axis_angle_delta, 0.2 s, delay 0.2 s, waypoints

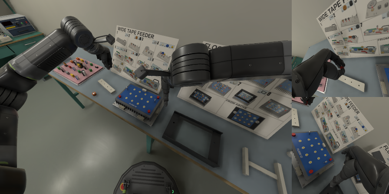R 436 -48 142, 2 -1 -100, 100 5 2, 71, tips 15 -12 123, 16 104 124, 6 43 74, -10 40 66, -21 39 60. L 616 253 142, 0 0 -100, -100 -2 0, 4, tips 15 -35 124, 24 -52 126, 6 -55 125, -10 -43 56, -22 -42 51. Base. Head 4 42. Camera 150 9 451, 63 5 -77, 7 -100 -1

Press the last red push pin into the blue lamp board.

right position: 0.0 -0.2 0.0; rotation: 0.92 -0.38 -0.12 0.1; gripper: 7.1; thumb: 0.0 0.0 0.0; index: 0.0 0.1 0.0; middle: 0.0 0.0 0.0; ring: 0.0 0.0 0.0; little: 0.0 0.0 0.0
left position: 0.0 -0.2 0.1; rotation: 0.32 -0.69 -0.65 0.1; gripper: 0.0; thumb: 0.1 -0.7 -0.2; index: -0.1 0.4 -0.1; middle: 0.0 0.4 -0.2; ring: 0.0 0.0 0.0; little: 0.0 0.0 0.0
base: 1.4 -5.3 0.0
